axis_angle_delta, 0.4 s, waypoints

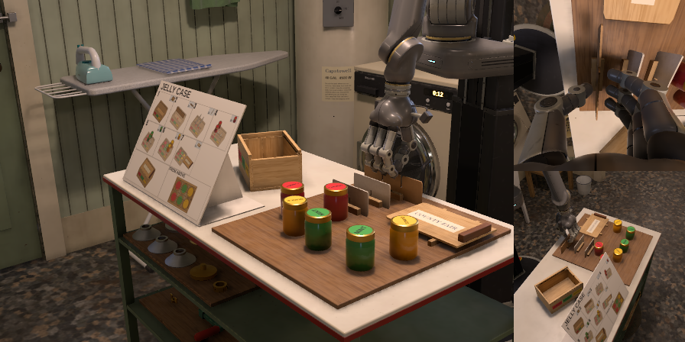R 373 275 88, 7 2 -100, 95 31 8, 22, tips 0 -24 176, 30 22 178, 0 22 178, -30 22 178. Base. Camera 1110 1615 610, -27 -91 -33, -95 29 -4

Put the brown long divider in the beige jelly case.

position: -0.2 0.3 -1.3; rotation: 0.97 -0.24 0.09 0.1; gripper: 2.2; thumb: 0.0 0.0 0.0; index: 0.0 0.0 0.0; middle: 0.0 0.0 0.0; ring: 0.0 0.0 0.0
base: 0.0 0.0 0.0
